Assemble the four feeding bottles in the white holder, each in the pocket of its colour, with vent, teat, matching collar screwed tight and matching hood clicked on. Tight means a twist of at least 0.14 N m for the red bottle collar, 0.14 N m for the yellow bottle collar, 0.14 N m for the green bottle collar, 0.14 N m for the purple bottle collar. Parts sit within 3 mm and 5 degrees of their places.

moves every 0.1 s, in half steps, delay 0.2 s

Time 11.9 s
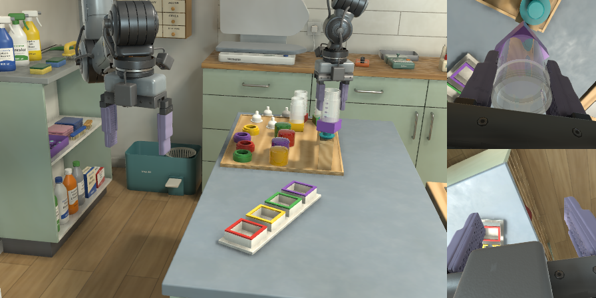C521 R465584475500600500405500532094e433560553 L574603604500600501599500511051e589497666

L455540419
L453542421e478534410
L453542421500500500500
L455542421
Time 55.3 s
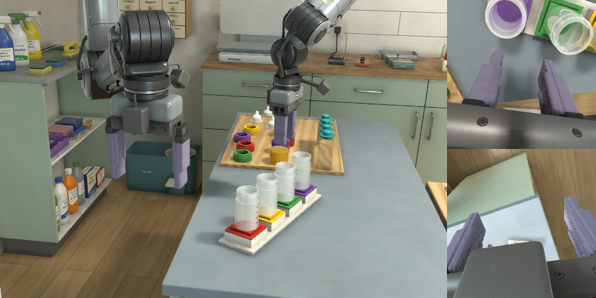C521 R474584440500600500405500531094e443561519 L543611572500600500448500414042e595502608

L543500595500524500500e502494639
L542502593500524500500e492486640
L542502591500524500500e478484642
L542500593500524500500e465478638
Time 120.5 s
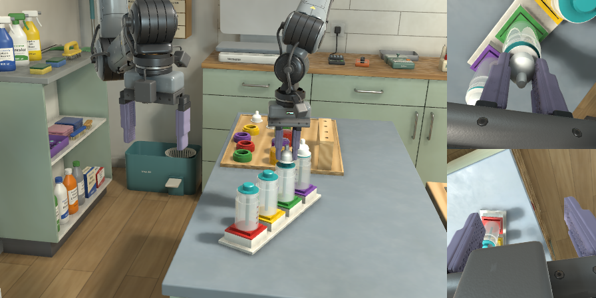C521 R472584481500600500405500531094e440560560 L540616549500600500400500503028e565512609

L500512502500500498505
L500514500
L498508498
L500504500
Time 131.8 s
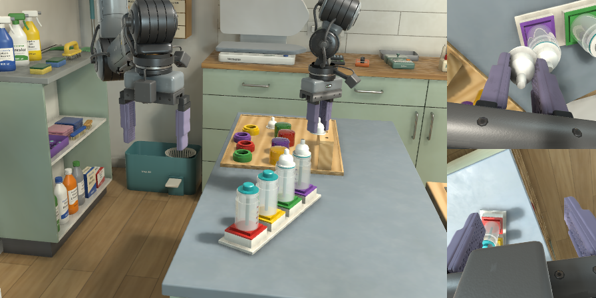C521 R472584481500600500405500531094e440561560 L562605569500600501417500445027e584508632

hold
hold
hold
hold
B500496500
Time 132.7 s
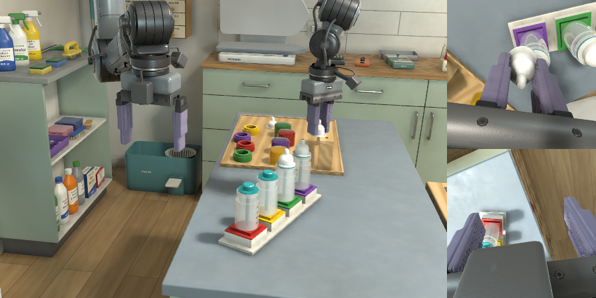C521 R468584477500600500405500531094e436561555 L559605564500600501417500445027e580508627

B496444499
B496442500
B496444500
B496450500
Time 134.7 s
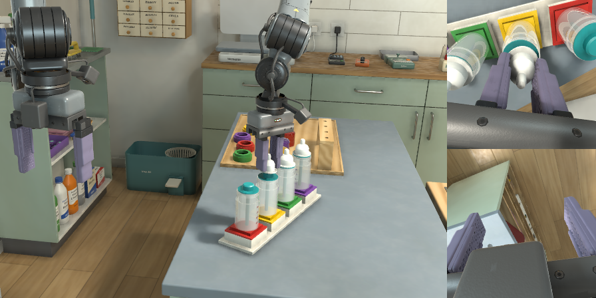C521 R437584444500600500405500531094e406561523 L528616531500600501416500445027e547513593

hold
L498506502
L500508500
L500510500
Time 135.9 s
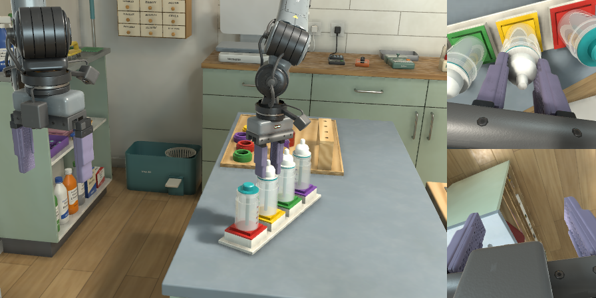C521 R437584444500600500405500531094e406561523 L528618531500600500416500445032e546515593

hold
hold
L500500502
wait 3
L500500500502500500515
hold
L500500500500500500500
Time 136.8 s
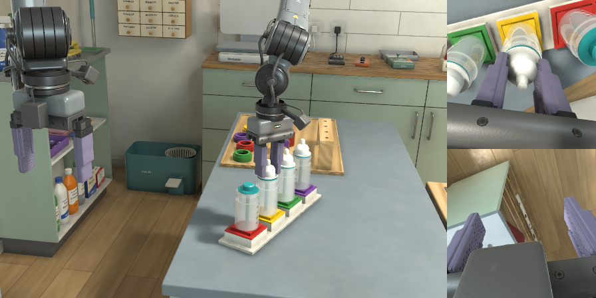C521 R437584444500600500405500531094e406561523 L528618531500600500416500445032e546515593

hold
hold
hold
hold
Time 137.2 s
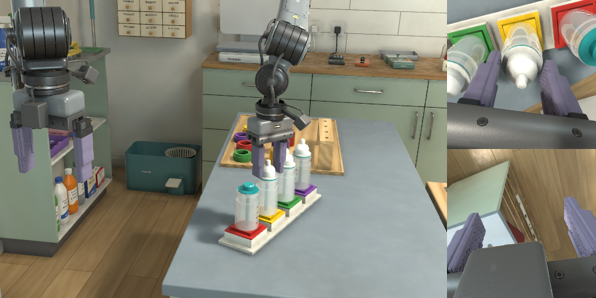C521 R437584444500600500405500531094e406561523 L528618531500600500416500445047e546515593

hold
L500476500
L501450504
L505436522
L506438546500500500503
L507462574
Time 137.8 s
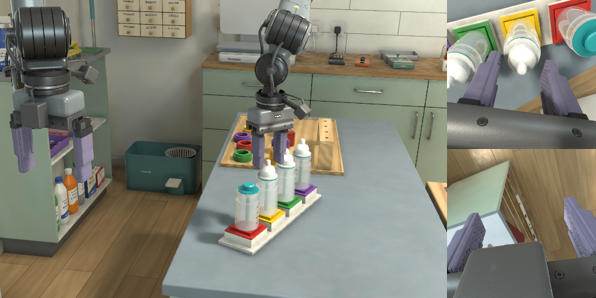C521 R437584444500600500405500531094e406561523 L528609533500600500416500445047e550511596

L510490593
L509506604
L511512603
L509516604
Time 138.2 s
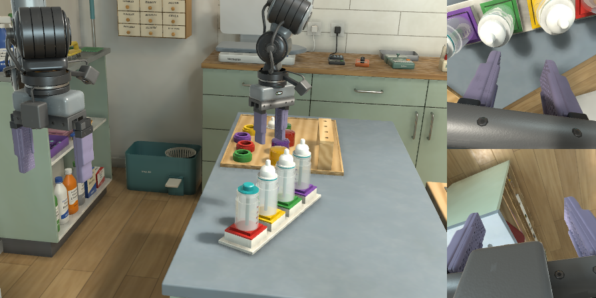C521 R437584444500600500405500531094e406561523 L531604552500600500416500445050e557508615

L511518601
L511520601
L511520601e496484593
L511520601
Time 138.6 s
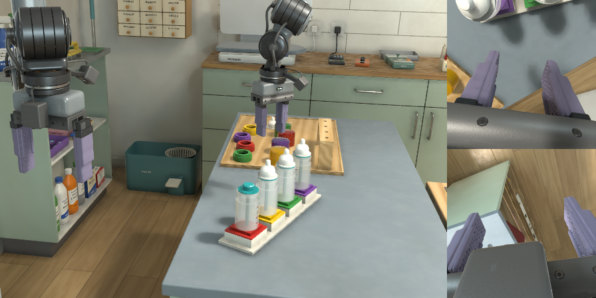C521 R437584444500600500405500531094e406561523 L533608575500600500416500445050e558507637

L511520601
L509520602
L509518602
L511518601
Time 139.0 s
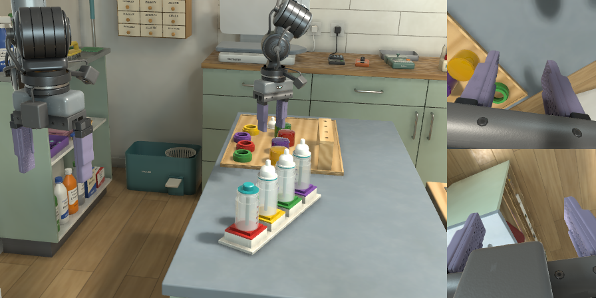C521 R437584444500600500405500531094e406561523 L535613598500600500416500445050e555502658

L511518601
L511520601
L511520601
L511518601
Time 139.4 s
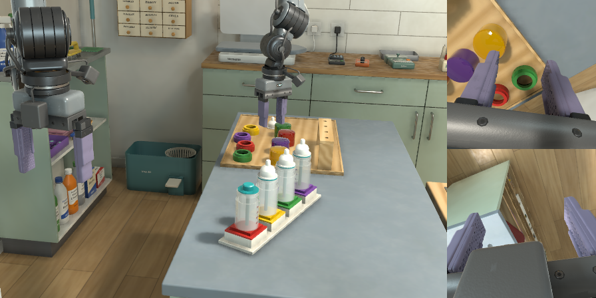C521 R437584444500600500405500531094e406561523 L538617621500600500416500445050e547496676

L509518602
L509518602
L511518599
L511520601
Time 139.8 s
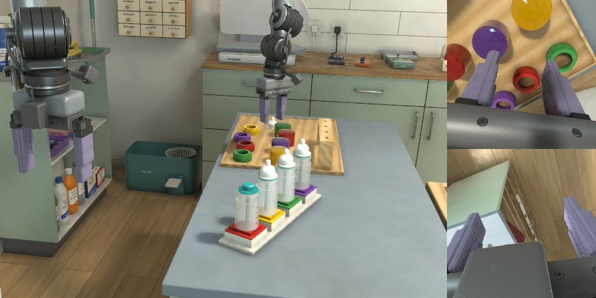C521 R437584444500600500405500531094e406561523 L540621644500600500416500445050e539489687

L511520601
L509518602
L511518601
L511518599
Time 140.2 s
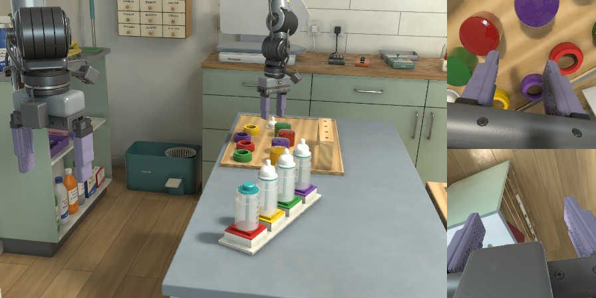C521 R437584444500600500405500531094e406561523 L542625667500600500416500445050e535485693

L511518601
L511518601
L509518600
L509518598
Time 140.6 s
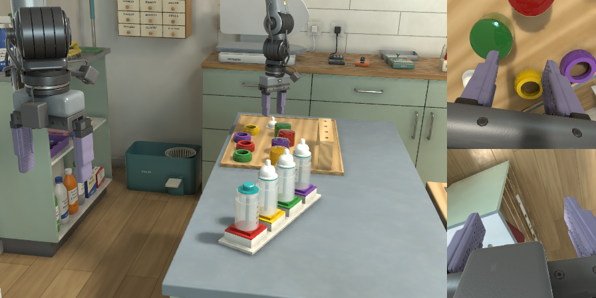C521 R437584444500600500405500531094e406561523 L545630689500600500416500445050e533485694

L508518592
L508514576
L505510556
L504506528
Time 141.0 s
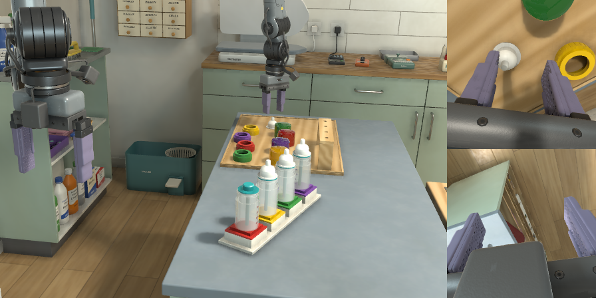C521 R437584444500600500405500531094e406561523 L547633709500600500416500445050e534490692

L501502508
hold
hold
L500516500
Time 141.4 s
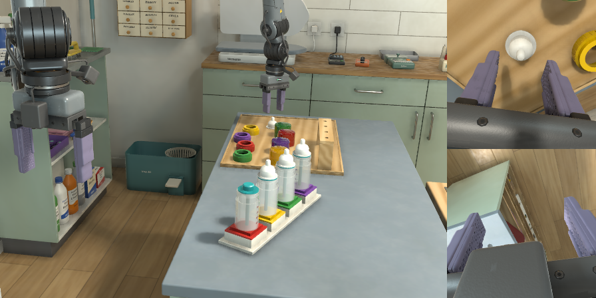C521 R437584444500600500405500531094e406561523 L547634713500600500416500445050e534492692

L500534502
L500546500
L500550500
L500544498
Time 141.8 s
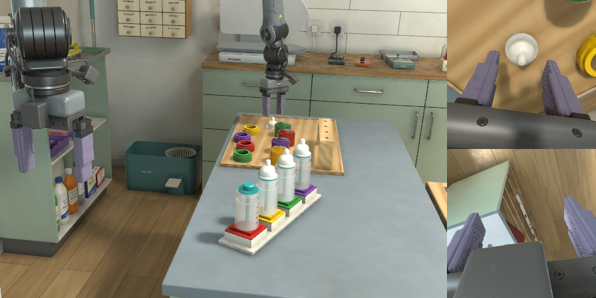C521 R437584444500600500405500531094e406561523 L547640713500600500416500445050e535499689

L498534500
L500518502
hold
hold
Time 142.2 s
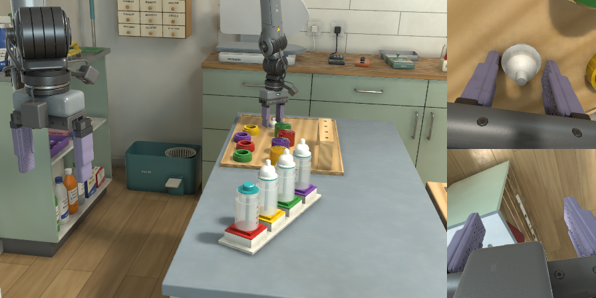C521 R437584444500600500405500531094e406561523 L547648713500600500416500445050e534508686

L500498500500500500475
hold
L500500500
hold
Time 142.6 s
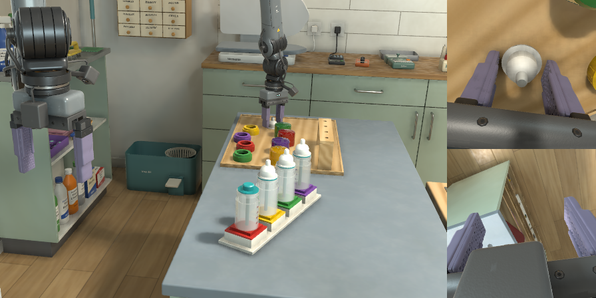C521 R437584444500600500405500531094e406561523 L547648713500600500416500445050e534508686

hold
hold
hold
hold
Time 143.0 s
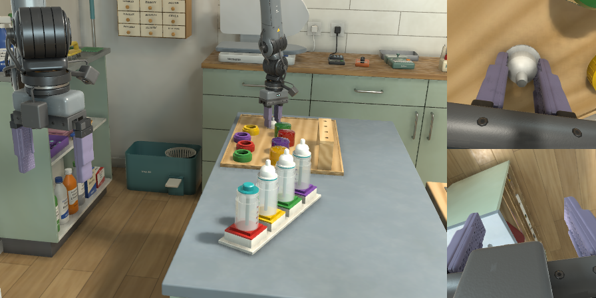C521 R437584444500600500405500531094e406561523 L547648713500600500416500445030e534508686

hold
hold
L499476492
L498450482
L497436462
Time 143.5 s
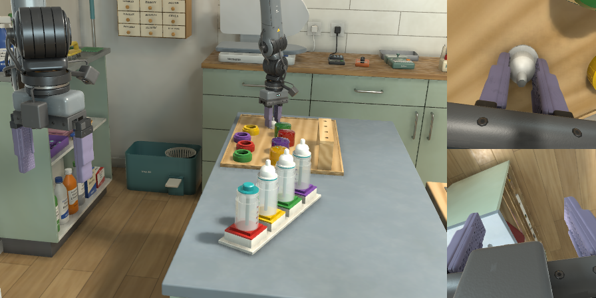C521 R437584444500600500405500531094e406561523 L547646712500600500416500445028e534505687

L489436433
L487446411500500502500
L485458403
L485472399
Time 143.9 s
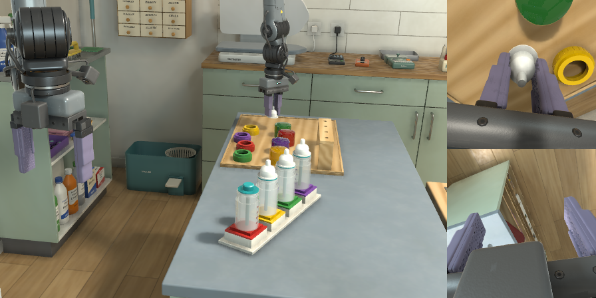C521 R437584444500600500405500531094e406561523 L545632699500600500416500445027e534488693

L485480397
L484482395
L484484395
L484484395
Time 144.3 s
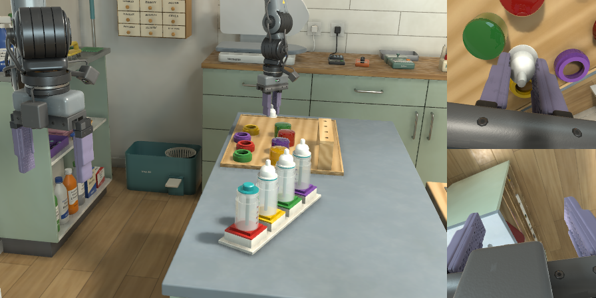C521 R437584444500600500405500531094e406561523 L541627676500600500416500445027e533484694

L484484395
L484482395
L484482395
L485484397
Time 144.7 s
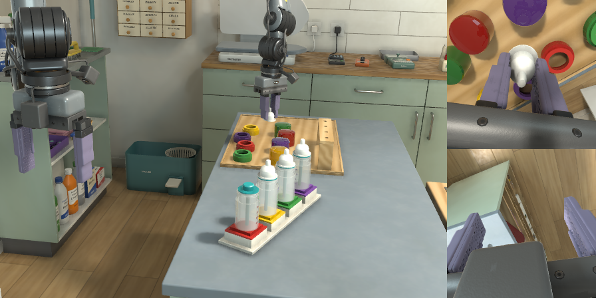C521 R437584444500600500405500531094e406561523 L538623652500600500416500445027e536487690

L484484395
L484482395e536536449
L484482395
L487482397
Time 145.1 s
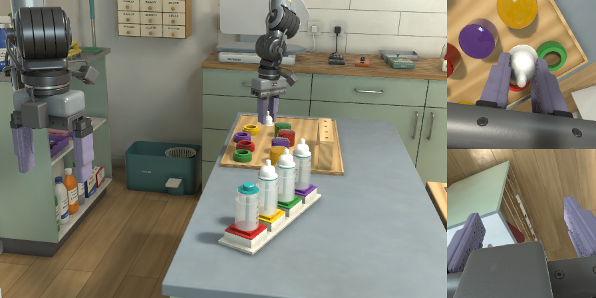C521 R437584444500600500405500531094e406561523 L534619629500600500416500445027e543495682

L482484395
L482484395
L484482395
L484482395
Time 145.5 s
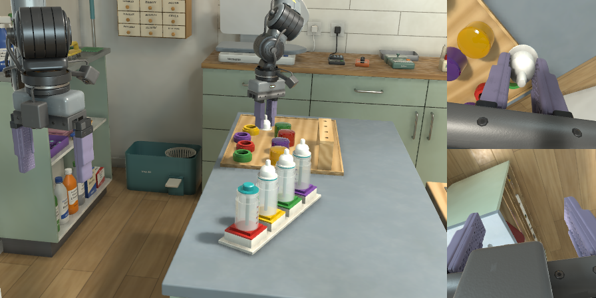C521 R437584444500600500405500531094e406561523 L531615606500600500416500445027e551504665

L485484397
L484482395e517522395
L484482395e512516392
L484482395
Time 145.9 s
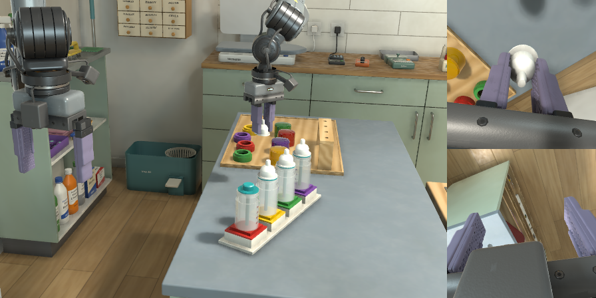C521 R437584444500600500405500531094e406561523 L527611582500600500417500445027e555511644

L483482397
L483482397e498492389
L484482395e497472381
L486482395e489470386
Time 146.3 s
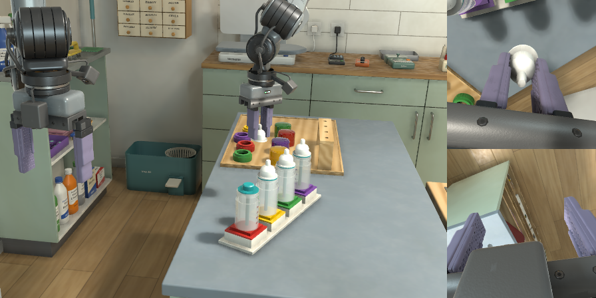C521 R437584444500600500405500531094e406561523 L524607559499600500417500445027e556512619

L484484395e477482398
L483490397e469482401
L483500397e461480400
L485520401e450498410
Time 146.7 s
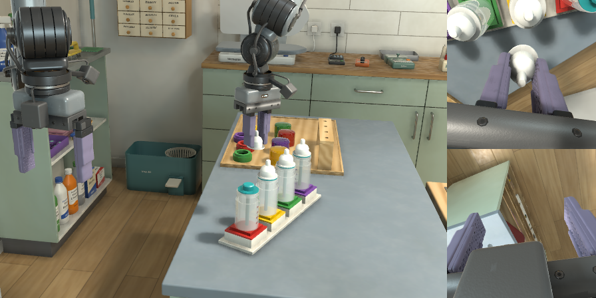C521 R437584444500600500405500531094e406561523 L520604535499600501417500445027e551507595

L487538411e442514423
L487542433
L492534455
L497518476
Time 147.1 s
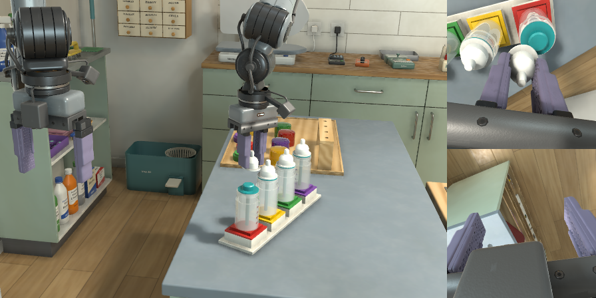C521 R437584444500600500405500531094e406561523 L517611516499600501417500445027e539509577

hold
hold
hold
L500512500
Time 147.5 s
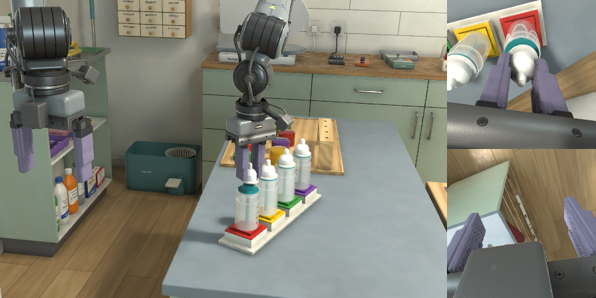C521 R437584444500600500405500531094e406561523 L517613513500600500417500445027e536510575

L500520500500500498500
L498516500
L500508500
hold
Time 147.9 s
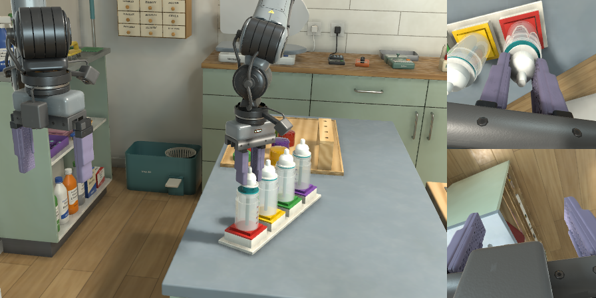C521 R437584444500600500405500531094e406561523 L517616513500600500416500445027e534511574

L500506502
L500506502
L500506502
L500510502500500500505
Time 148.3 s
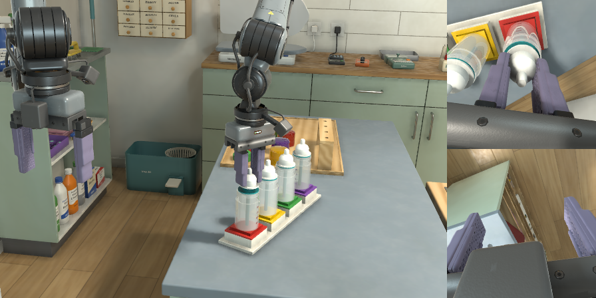C521 R437584444500600500405500531094e406561523 L517616513500600500416500445029e534511574

L500512502
L500516502
L500512502
L500504500
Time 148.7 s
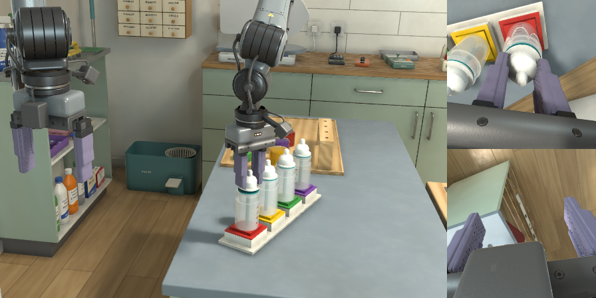C521 R437584444500600500405500531094e406561523 L517618513500600500416500445031e534512574

hold
hold
hold
hold
hold
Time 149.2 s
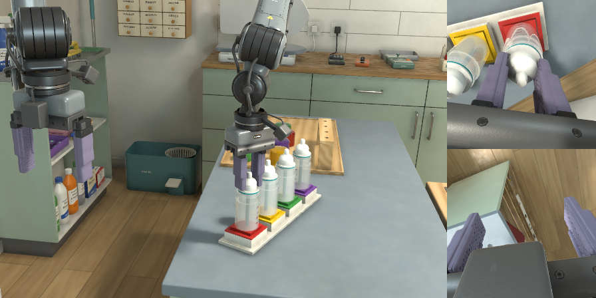C521 R437584444500600500405500531094e406561523 L517618513501600500416500445032e534512574

L500502500500500500515
hold
hold
hold
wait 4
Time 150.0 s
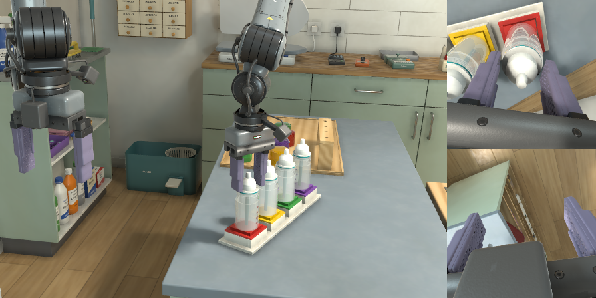C521 R437584444500600500405500531094e406561523 L517618513501600500416500445047e533513574

L500474500
L500448502
L502430516
L501428536500498502527
L501456568500494502500
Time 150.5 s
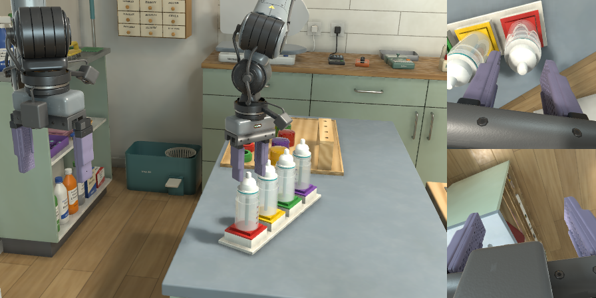C521 R437584444500600500405500531094e406561523 L517608514501600500416500445047e539508577

L502488595500490500500
L500510609502488500500
L500518607502488502500
L501520605500488502500
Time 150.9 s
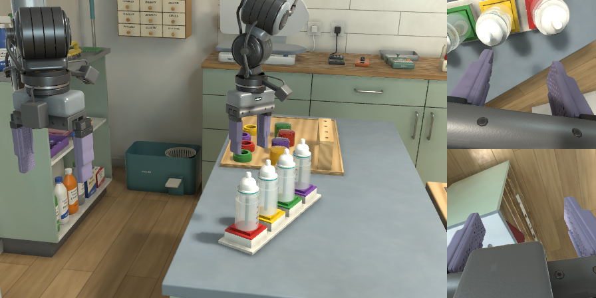C521 R437584444500600500405500531094e406561523 L517603533501600500420500439074e550507592

L501522605500488500500
L501524605502490500500
L501524603500490500500
L501524605500488500500e512502591
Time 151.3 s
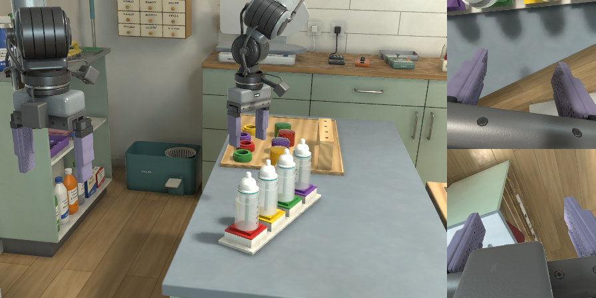C521 R437584444500600500405500531094e406561523 L517608557501600500426500433074e556510612

L502524607500488502500e508494592
L501524603500488502500e502496596
L501522603500488500500
L499524605500488500500
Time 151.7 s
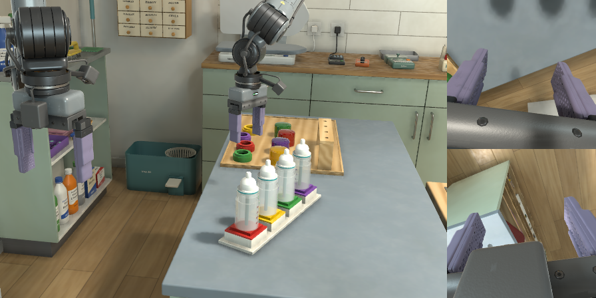C521 R437584444500600500405500531094e406561523 L518613580500600500433500426074e557509633

L501524605500488500500
L503522604500490500500
L501522603500490500500
L501524603500488500500
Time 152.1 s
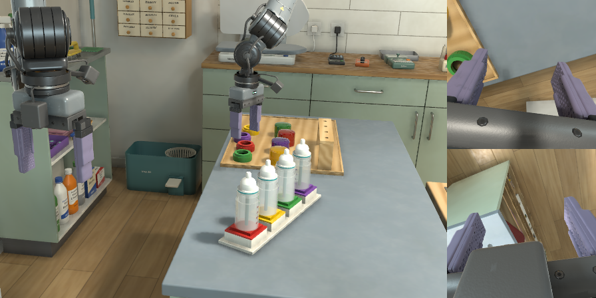C521 R437584444500600500405500531094e406561523 L518618603500600500439500420074e554507656

L501524605500488500500
L501522605500488500500
L501522605500488500500
L501522603500488500500
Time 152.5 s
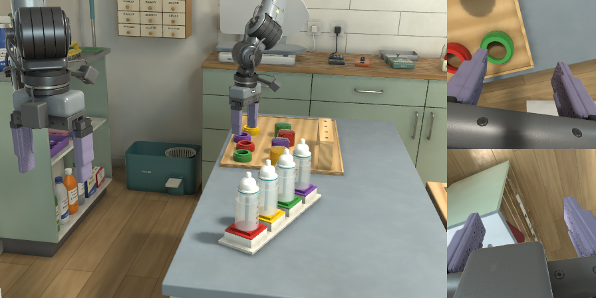C521 R437584444500600500405500531094e406561523 L518624627500600500447500415074e546500675

L501522603498488500500
L501524603498490500500
L501524605500490500500
L503522600500488500500
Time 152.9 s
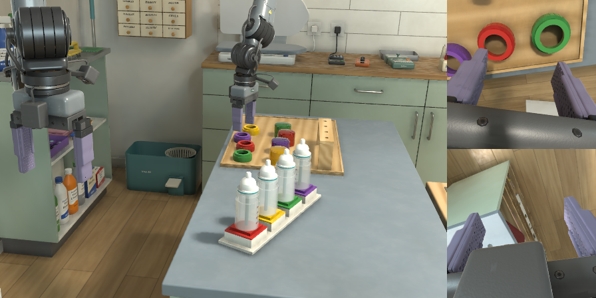C521 R437584444500600500405500531094e406561523 L518629650500600500455500411074e539494687

L500520597500488500500
L500516579500492500500
L501512556500494500500
L502506530
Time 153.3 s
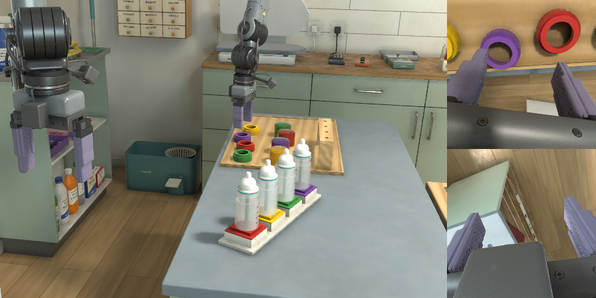C521 R437584444500600500405500531094e406561523 L519633671500600500462500408074e535492691

hold
hold
hold
L500518498
L500534498
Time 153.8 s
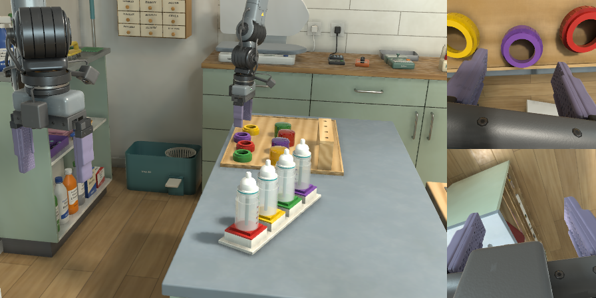C521 R437584444500600500405500531094e406561523 L519634675500600500463500407074e535491691

L500544498
L500548500
L500544500
L500534500
